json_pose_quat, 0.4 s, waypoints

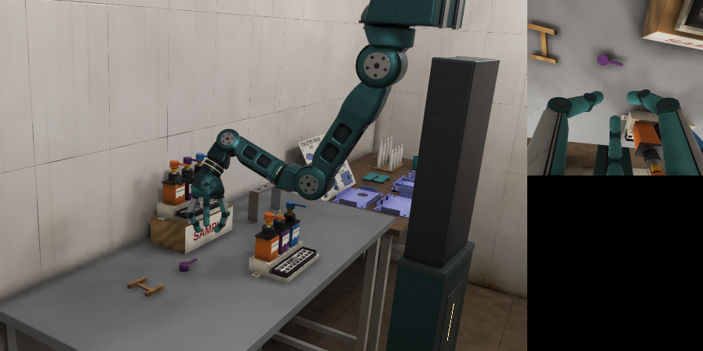R 485 144 139, -1 -1 -100, -26 -97 1, 42, tips 0 -29 153, 25 14 153, -25 15 153. Base. Camera -455 1214 702, 55 -79 -28, -81 -59 6
{"arm": {"position": [0.485, 0.144, 0.139], "rotation": [0.006, 0.991, -0.132, -0.005], "gripper": 0.042, "thumb": [0.000, -0.029, 0.153], "index": [0.025, 0.014, 0.153], "middle": [-0.025, 0.015, 0.153]}, "base": [0.000, 0.000, 0.000]}

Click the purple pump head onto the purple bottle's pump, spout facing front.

{"arm": {"position": [0.529, 0.186, 0.049], "rotation": [-0.001, 1.000, 0.003, 0.001], "gripper": 0.041, "index": [0.025, 0.014, 0.152], "middle": [-0.026, 0.015, 0.153]}}
